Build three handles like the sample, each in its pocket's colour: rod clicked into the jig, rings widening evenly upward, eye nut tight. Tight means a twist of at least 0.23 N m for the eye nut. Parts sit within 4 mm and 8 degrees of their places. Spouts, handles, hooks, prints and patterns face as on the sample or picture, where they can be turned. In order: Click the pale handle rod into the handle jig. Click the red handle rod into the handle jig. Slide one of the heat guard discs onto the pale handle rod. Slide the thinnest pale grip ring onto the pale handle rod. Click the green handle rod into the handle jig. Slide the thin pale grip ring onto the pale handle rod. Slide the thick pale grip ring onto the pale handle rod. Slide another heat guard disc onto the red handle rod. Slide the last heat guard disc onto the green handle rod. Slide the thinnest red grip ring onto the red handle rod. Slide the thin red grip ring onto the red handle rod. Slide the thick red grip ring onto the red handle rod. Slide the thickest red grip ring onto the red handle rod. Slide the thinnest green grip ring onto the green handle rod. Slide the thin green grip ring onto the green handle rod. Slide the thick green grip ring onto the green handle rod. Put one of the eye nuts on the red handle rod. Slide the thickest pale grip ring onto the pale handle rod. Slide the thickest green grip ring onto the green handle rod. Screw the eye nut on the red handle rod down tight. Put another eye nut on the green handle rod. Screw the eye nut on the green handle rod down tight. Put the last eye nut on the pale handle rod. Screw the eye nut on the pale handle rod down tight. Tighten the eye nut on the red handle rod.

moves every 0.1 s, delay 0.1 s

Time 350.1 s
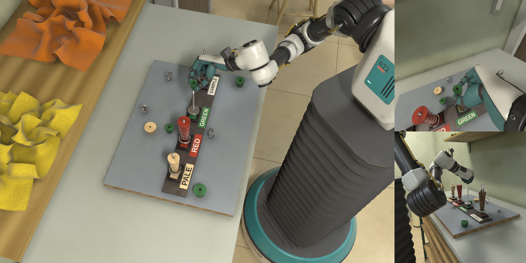C559 R501738437447574459439500580010t515528624i516561625m506545563r490543556l478542551e596735487

hold
hold
hold
R499502498
R499506499
R499508499
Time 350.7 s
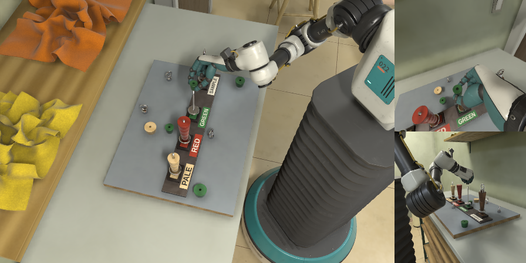C559 R501739437447574459439501580010t515528624i516561625m506545563r490543556l478542551e597736485

R500509498
R500509498
R500511498
R500516498
R500523498
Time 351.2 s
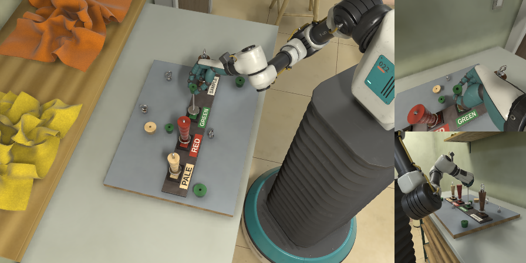C559 R501744437447574459439500580010t515528624i516561625m506545563r490543556l478542551e600737484

R500532498
R500538498
R500541498
R500540499t501507498i501493498
R500530499t500502500i500498500
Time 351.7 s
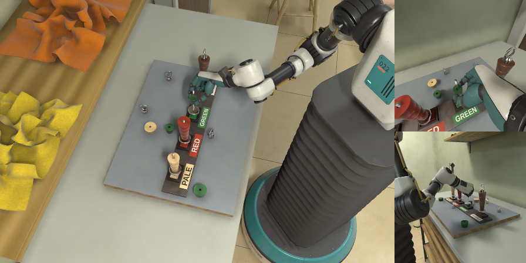C559 R501760437447574459439500580010t515528624i515562625m506545563r490543556l478542551e609741477

R500518498t500499500i500501500
R500508498t500497500i500503500
Rt500495500i500505500
Rt501495500i500507500m500499505r500498504l501498503
Rt501498500m500499504r500499503l500499503
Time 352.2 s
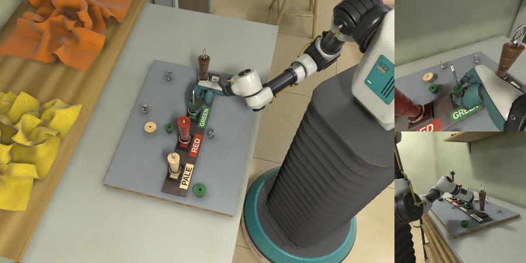C559 R501770437447574459439500579015t515525624i515565626m506545563r490543556l478542551e612743474

Rm500498507r500498506l500498505
Rm500499507r500499504l500499503
Rm500500506r500500504
R500498500m500500502r500500502l501500502
Rm500501502r500500502
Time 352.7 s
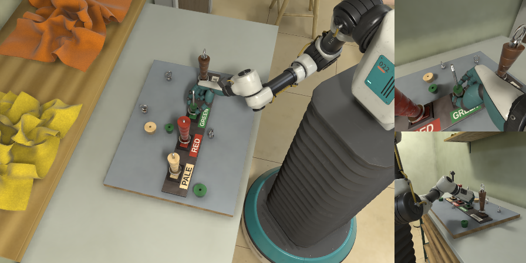C559 R501770437447574459439501580019t515523624i515571626m506543572r490541563l478540556e612743474

R500499500r500500502
Rr500500502l500500502
Rr500499501
Rr500499501
R502496501
R506492503500498501500
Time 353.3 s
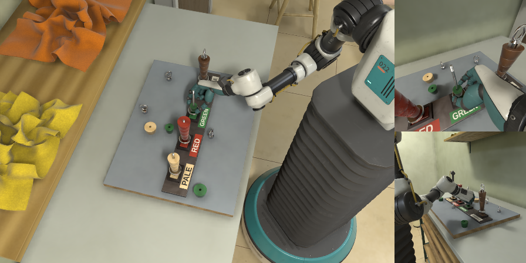C559 R501770437447574459439501580019t515523624i515571626m506544574r490540566l478539559e612743475

R507483505500496500500
R506473505501494499500
R500464501503490497500t500495500i500505500
R491457495506487494500
R484457490508484493500
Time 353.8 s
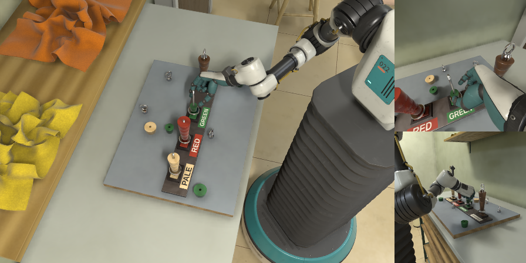C559 R503760439451575456433500574021t515522624i515572626m506544574r490540566l478539560e608734489

R480463487509483493500
R479472486509483493500
R478478486508483494500
R479487487507483495500
R480493488507482496500
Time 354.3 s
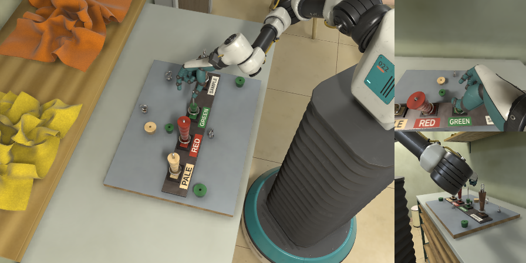C559 R495744434474586456415500552027t515518624i515576626m506544574r490540566l478539560e582714503

R481499490507482498500
R482504491506482499500
R482508491505481499500
R483512492504481499500
R485515493504481500500
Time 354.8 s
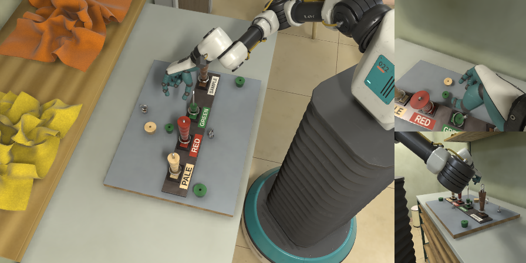C559 R486745430491591461402500522027t515518624i515576626m506544574r490540566l478539560e574718496

R487518494503481500500
R488519494503480500500
R489520495502480500500
R491521494501480501500
R493522495501481501500
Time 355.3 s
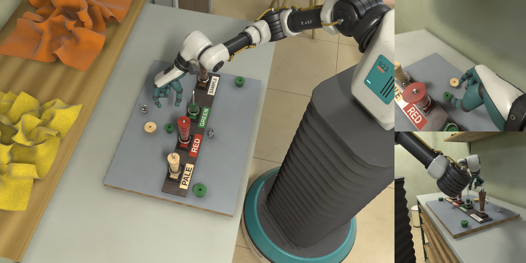C559 R479754427505593465401501488027t515518624i515576626m506544574r490540566l478539560e570723488

R494523494500480501500
R496522494500480500500
R498522494499481500500
R500521494499481500500
R501518494499484500500
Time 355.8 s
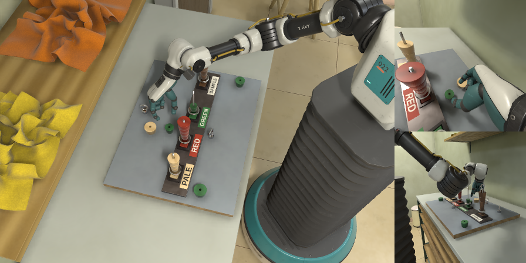C559 R477766425517593468411500455027t515518624i515576626m506544574r490540566l478539560e566726479

R502512495499488500500
R502506497499493500500
hold
hold
hold
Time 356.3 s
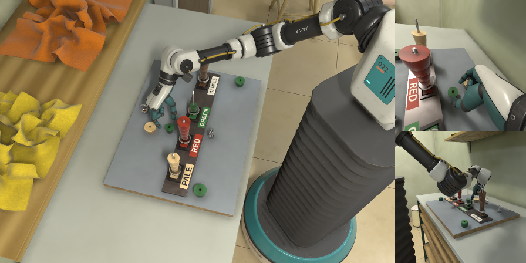C559 R477773423523593470420500439027t515518624i515576626m506544574r490540566l478539560e562727474

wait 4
R502499500
hold
R502498500
hold
hold
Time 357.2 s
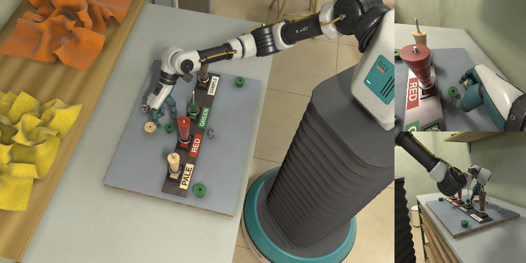C559 R477773423523593470420500440027t515518624i515576626m506544574r490540566l478539560e562727474

hold
R503505497
R505511494501500500500
R506516493
R505515494t500506500i500494500
R503511497
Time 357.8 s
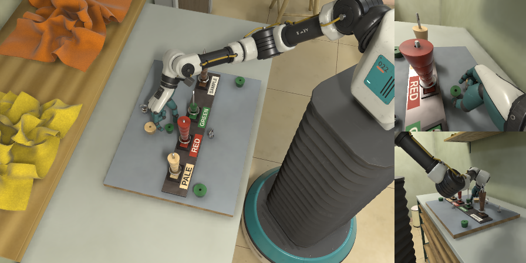C559 R478777422523593470420500440027t515518624i515576626m506544574r490540566l478539560e564729472

R502506498i500494500
Rt500504500i500494500
R501499499t500503500i500494500
Rt500504500i500494500
Rt500501500i500497499
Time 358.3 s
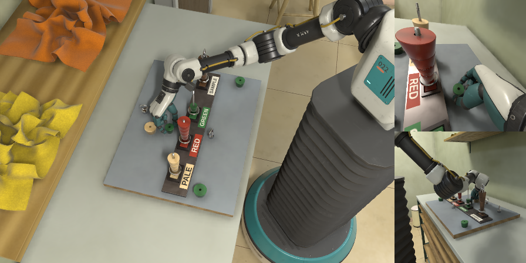C559 R479781421523593471420500440015t515525624i516567626m506544574r490540566l478539560e564731470

Rt500505499i500494498m500500499r500500499l501500499
Rt500509498i501491497m500500497r500500497l501500497
hold
R501495500t500509498m500500497r500500497l501500497
R501490500i501492498m500500497r500500497
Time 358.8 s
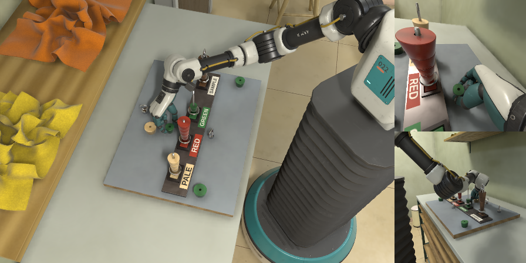C559 R479781421523593471420500440014t515526624i515565625m506544572r490540564l479540557e564731470

R502481501500498500500m500500497r500500497l500500498
R504471504500496500500m500500497r500500497l500500498
R508462509500494500500
R511456514500491500500m500500497r500501497l500501498
R514452516500487500500
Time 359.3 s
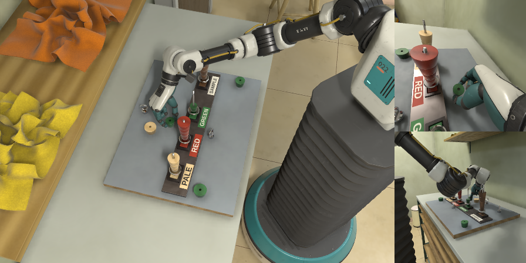C559 R480770423524593472423500436014t515526624i515565625m506544568r490540560l479540554e563726477

R516452516500485500500m500500497l500501498
R518452514500483500500m500500497r499501499
R520453510500482499500
R524457510500482499500
R529465511499483499500m500501499r500501499l500501499
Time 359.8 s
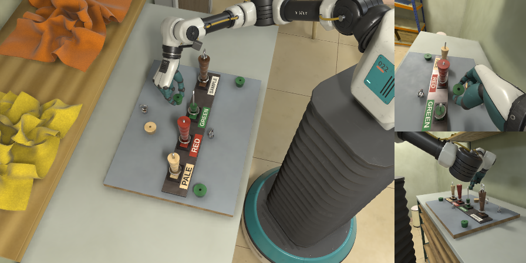C559 R488747431530593479442500418014t515526624i515565625m507544563r490541557l478541552e560708493

R528477512499486499500
R522488510499490500500
R514496506500495500500
hold
R502499500500499499500
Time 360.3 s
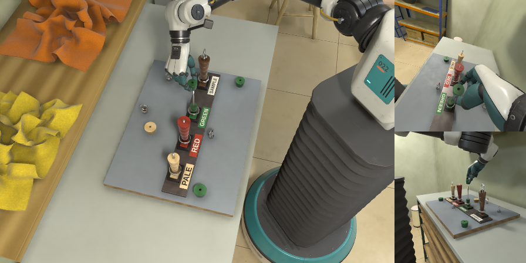C559 R500738436534593485461500408014t515526624i515565625m507545562r490542556l478542551e560687505

R500499499
hold
hold
R501502499
R501506498
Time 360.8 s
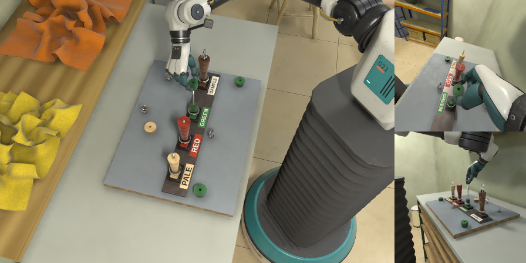C559 R500738436535593486461500408014t515526624i515565625m507545562r490542556l478542551e560688504

R501509498
R501509498
R501509499
R501511499
R501518499
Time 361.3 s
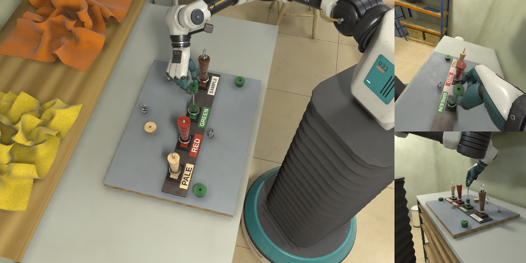C559 R500742436535593486461500408014t515526624i515565625m507545562r490542556l478542551e561693503

R501526499
R500534499
R500537499t500507499i501494499r500501500
R501532499t500502500i500498500
R501521499t500499500i500501500r500499500
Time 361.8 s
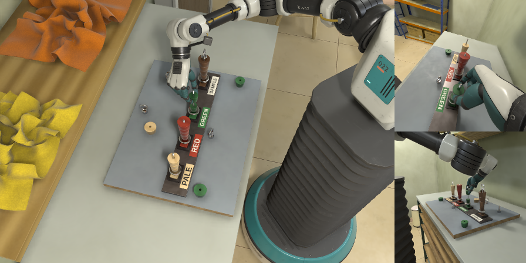C559 R500757436535593485461500408014t515526624i515565625m507545562r490542556l478542551e563706498

R501509500t500497500i500503500r500499500
Rt500495500i500505500
Rt500495500i500507500m500499505r500500503l500498504
R501498499t500497500i500505500m500498507r500499503l500499503
Rt500499500m500499508r500499507l501498506
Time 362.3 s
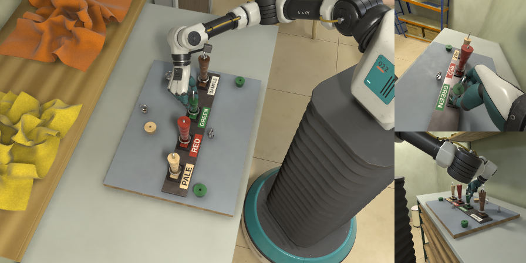C559 R500763436535593486461500408022t515521625i515571626m507545563r490541557l478541552e564711495

R498496500500501500500m500500506l500500503
R492493501500503500500m500500505l500500503
R486489501500506500500r500500502l500500502
R483487499500508500500r500500502
R480485495499510499500t500495500i500505500r500500502
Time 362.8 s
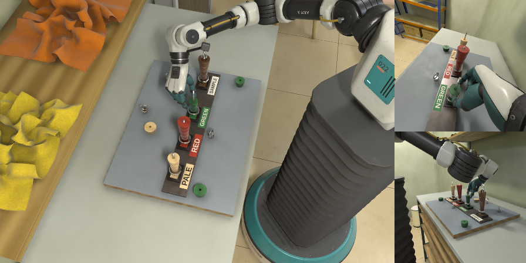C559 R497761437534593484458500409024t515520625i515574626m507543574r490540564l478540558e563710495

R477483490499512499500l501500501
R476481486499516498500
R477481483499518498500l500499501
R482483483498519498500
R486485485498520498500
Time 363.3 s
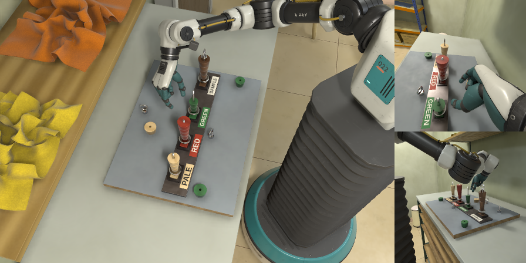C559 R485753432532591475438500422031t515515625i515578626m507543574r490540566l479539559e559712489

R490487488498520499500
R493489490498520499500
R497490491497520499500
R499491493497520499500
R501492495497519499500
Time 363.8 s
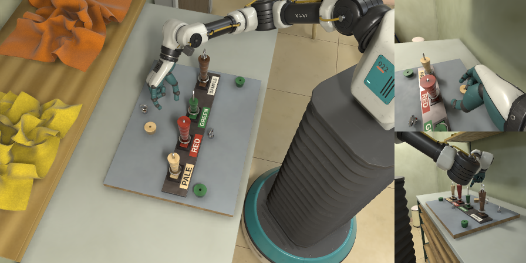C559 R479747425524589461415500448031t515515625i515578626m507543574r490540566l478539560e561713491

R503493497497520499500
R505495499497520499500
R506496500497520499500
R508497501497520499500
R509497502497520499500
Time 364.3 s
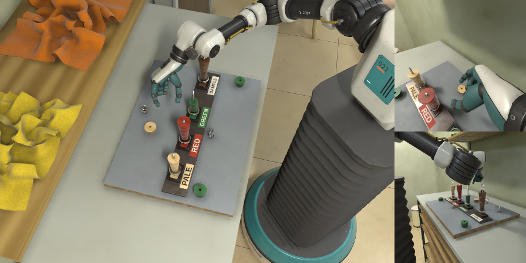C559 R480744424510587451402500480031t515515625i515578626m507543574r490540566l478539560e567711497

R510498504497519500500
R512498505497520500500
R514499506497520500500
R514500507498520500500
R515502508498520500500
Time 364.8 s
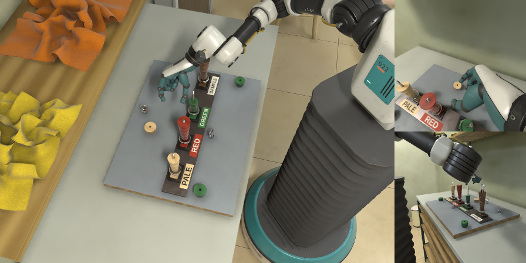C559 R485744426492584446401500514031t515515625i515578626m507543574r490540566l478539560e574708503

R517502509497520501500
R518503511498519501500
R519504512498520501500
R521505512498520501500
R522505512498520501500
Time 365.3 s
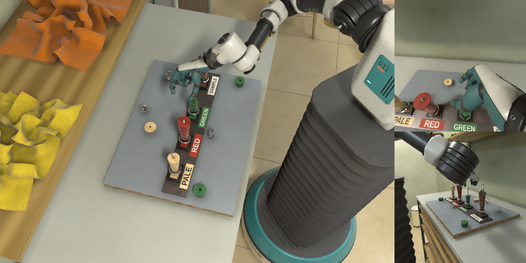C559 R493745433473582449412500547031t515515625i515578626m507543574r490540566l478539560e582711505

R523506514499519501500
R524508515499520501500
R526509516499520501500
R528510517499520501500
R530511519500520501500
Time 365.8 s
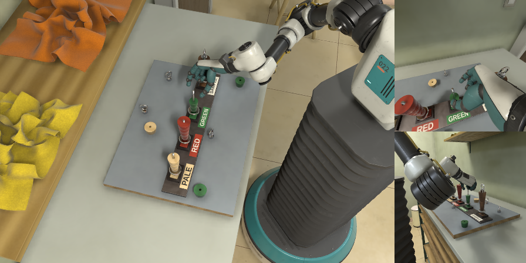C559 R504749441455579459433500574031t515515625i515578626m507543574r490540566l478539560e598726498

R531512520500520501500
R533514522500520500500
R536516524500520500500
R538518526500519500500
R541520527500519499500
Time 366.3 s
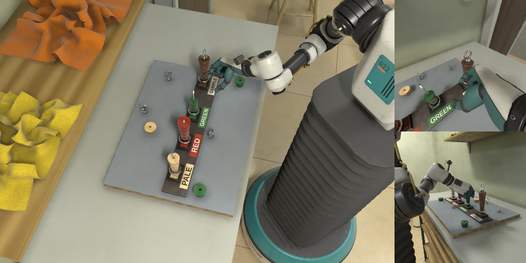C559 R520756454442579477463500593031t515515625i515578626m507543574r490540566l478539560e619734489

R542521528501517498500
R542522527501515497500
R540523527501511496500
R535522524501506494500
R526517518501501494500
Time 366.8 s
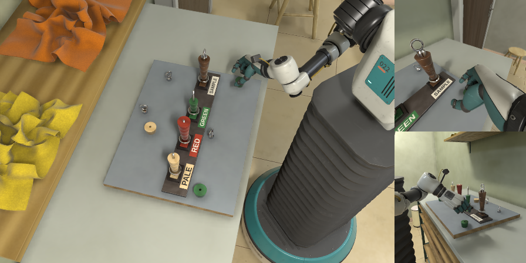C559 R541767469441581494490500599031t515515625i515578626m507543574r490540566l478539560e637727490

R514511510500497494500
R505504503500496496500
hold
R500499498
hold
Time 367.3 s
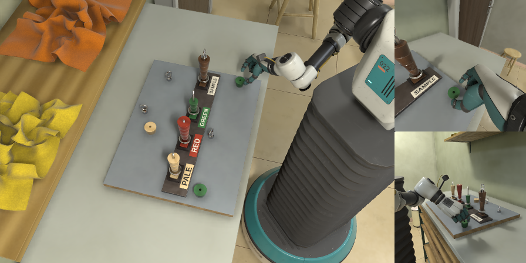C559 R548773475447585493488500599031t515515625i515578626m507543574r490540566l478539560e640718498

hold
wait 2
R499499498
R498499497
hold
R499499498
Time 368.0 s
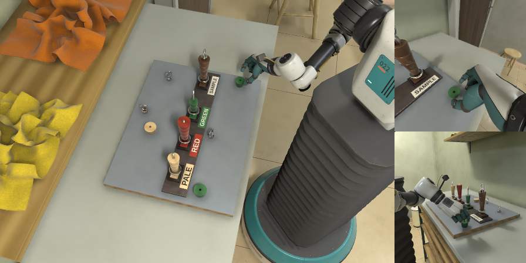C559 R548773475447585493488500599031t515515625i515578626m507543574r490540566l478539560e639718498

hold
hold
R497506498
R494512498
R493516497
R494516497t500506500i500494500
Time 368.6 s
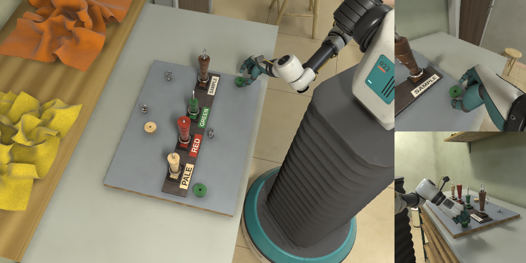C559 R547775474448585493488500599031t515515625i515578626m507543574r490540566l478539560e639720496

R496511498
R498507499t500505500i500494500
Rt500505500i500494500
Rt500505500i500494500
Rt500505500i500494500
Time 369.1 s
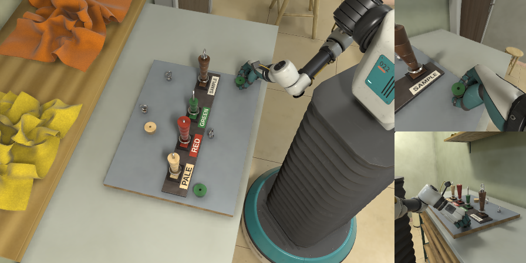C559 R545781474447585493488500599021t515521625i515571626m507543574r490540566l478539560e639724493

Rt500501499i500498499
Rt500505498i500494498m500500499r500500499l501500499
Rt501509498i501490498m500500497r500500497l501501497
Ri501491498
R498495497500499500500m500500497r500500497l501500497
R495489493500497500500m500500497r500500497l500500498
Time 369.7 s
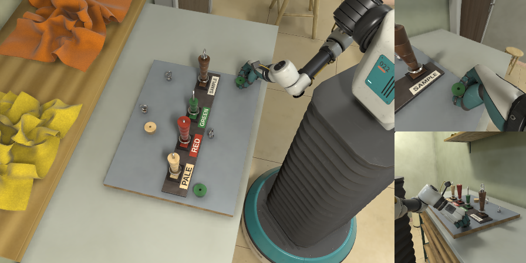C559 R545781474448585493488500599017t515524624i515567625m507544572r490540564l479540557e639724493

R489480487500495500500m500500497r500500497l500500498
R481471480501493500500m500500497r500500497l500501498
R474465474501492500500
R469462471500491500500m500500497r500501497l500501498
R467462470500490500500
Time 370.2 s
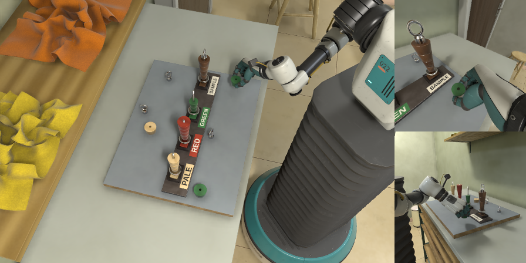C559 R538771467448585489478500598017t515523624i515567625m507544567r490540559l479540554e634726493

R466463470500488500500m500500497l500501498
R465463471500488500500m500501498r499501498
R464463471500488500500
R463464471500487500500
R463465471500487501500
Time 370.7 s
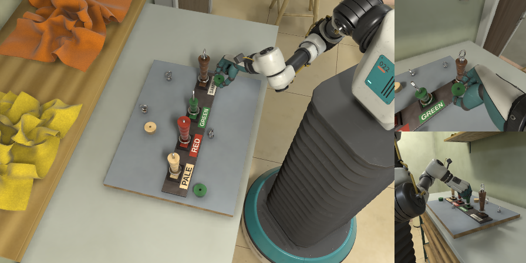C559 R521752453452585479460500592017t515523624i515567625m507544563r490542556l478541551e613735488

R463468472500487501500
R464471472500488500500
R470480476500491500500
R480492481500494500500
R491501489
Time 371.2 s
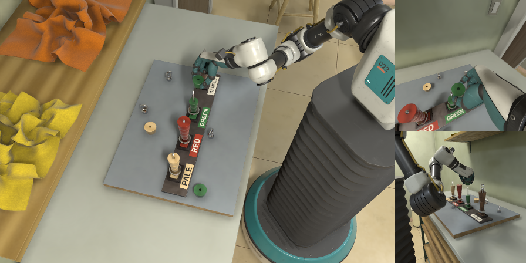C559 R503738439457585469442500581017t515523624i515567625m507545563r490542556l478541551e591739478

R498501495500498501500
hold
hold
hold
hold
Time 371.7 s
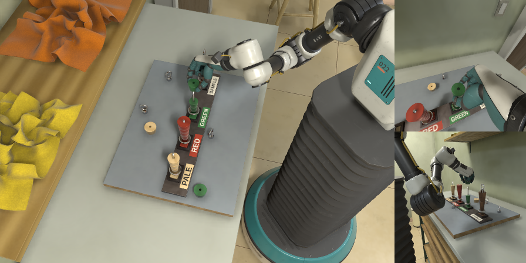C559 R501738437458585468439500579017t515523624i515567625m507545563r490542556l478541551e590740475

hold
R500499498
R500501498500501499500
R499504499501501498500
R499507499
R499509499
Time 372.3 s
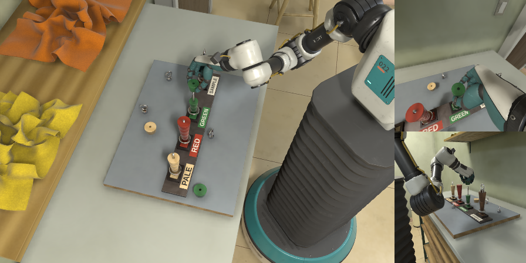C559 R501739437459585468440500580017t515523624i515567625m507545563r490542556l478541551e590741473

R500511498t500509498m500501499r500501500
R501512498
R501517498
R501526499
R501530499t500504499i501496499
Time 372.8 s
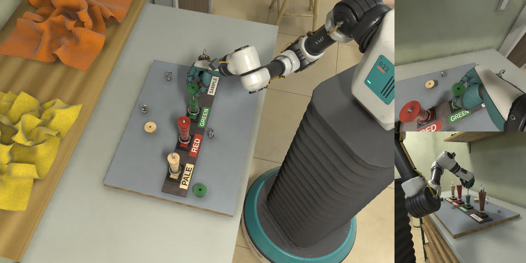C559 R501746437459586469440500580017t515524624i515567625m507546563r490542556l478542551e594743472

R500525499t501500500i500499500
R500515499t500498500i500502500
R500506499t500496500i500504500
Rt500494500i500508500m500499503r500499502l500499501
Rt500496500m500498507r500499504l500499504
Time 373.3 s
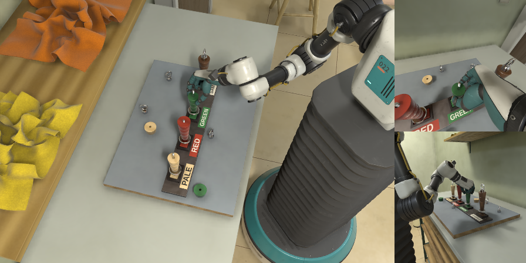C559 R501756437459586469440500580021t515521624i515570625m507546562r490542556l478542551e600744471

Ri500504500m500498507l500499503
Rm499499507r500499506l501499505
Rm499500505l501499504
Rr500499505l501499504
R501499498r500500502l500500502
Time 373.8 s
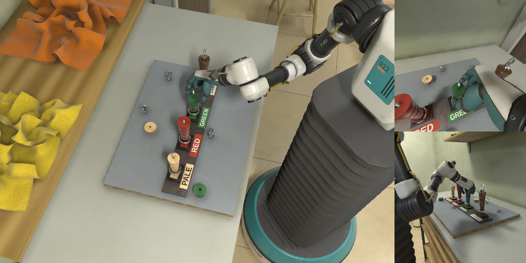C559 R501757437459586469440500580027t515517624i515576625m506543572r490541563l479539557e600744471

Rm500500501r500500501l500500501
hold
R500498499
hold
R501498499500499500500
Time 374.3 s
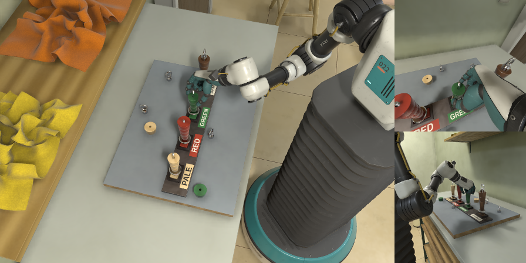C559 R501756437459586469440500580027t515517624i515576625m506543574r490540566l478539559e601744470

R502496501501497499500
R503492502502494497500
R499485500504490496500
R493480496504486496500t500501500i500499500
R483476491505482496500t501505500i501495500m500500499
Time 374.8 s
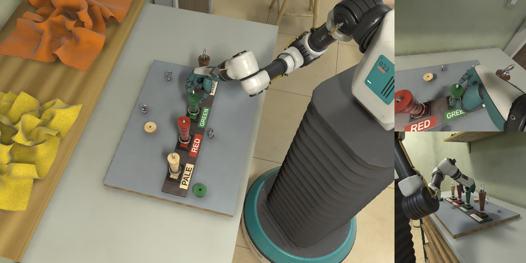C559 R501753437466588468432500573027t515517624i515576625m506543574r490540566l478539559e598741477

R475476489505481496500t501500500i500499500m500501500
R470477488504481496500t500504500i500495500
R467479489504480497500t500499500i500501500m500500501
R466483492504480498500i500501500
R465487495504480499500
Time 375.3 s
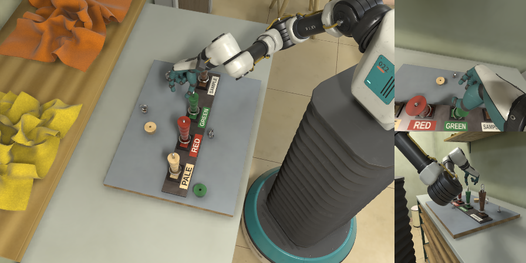C559 R488743433483592466411500546023t515520624i516573626m506544574r490540566l478539559e578730486

R466491499504481499500
R467496502503481499500
R467502505503480500500
R467508508503480500500
R469515511504481501500
